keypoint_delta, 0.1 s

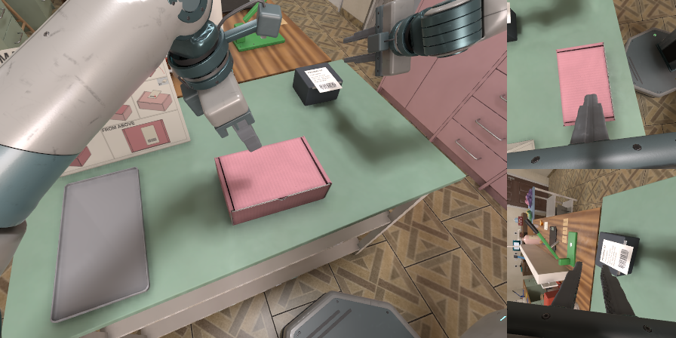R 245 336 604, -24 57 78, 17 82 -55, 34. L 0 332 292, 31 94 13, 31 3 -95, 0. Base. Camera 552, 0 82 58, 100 0 0

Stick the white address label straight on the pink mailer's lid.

R500512500 L499511500 B500500500
